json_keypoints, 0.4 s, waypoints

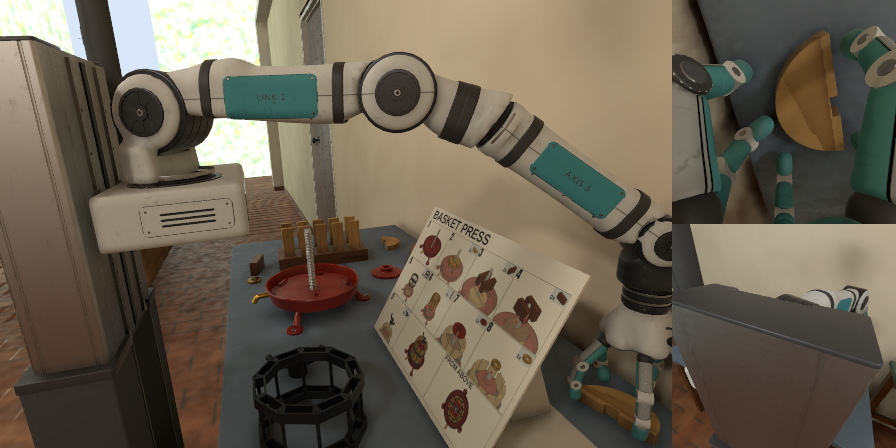R 706 -264 23, -1 0 -100, -51 86 1, 110, tips 0 -55 147, 76 -24 146, 47 64 146, -32 45 146, -17 -6 147. Base. Camera 172 -700 470, 20 95 -26, 97 -22 -7
{"arm": {"points": [707.9, -263.9, 143.5, 739.4, -320.0, 22.9, 672.9, -207.7, 24.0], "thumb": [0.0, -55.0, 146.5], "index": [75.6, -24.5, 146.2], "middle": [47.2, 64.4, 146.3], "ring": [-32.0, 44.6, 146.3], "little": [-17.3, -5.6, 146.8]}, "base": [0.0, 0.0, 0.000]}

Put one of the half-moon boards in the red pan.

{"arm": {"points": [707.4, -264.0, 141.6, 739.1, -319.9, 21.2, 673.0, -208.2, 21.9], "thumb": [0.0, -55.5, 146.6], "index": [71.7, -23.5, 146.7], "middle": [44.6, 61.3, 146.8], "ring": [-32.5, 45.0, 146.8], "little": [-14.3, -4.5, 146.9]}, "base": [0.1, -0.1, -0.001]}
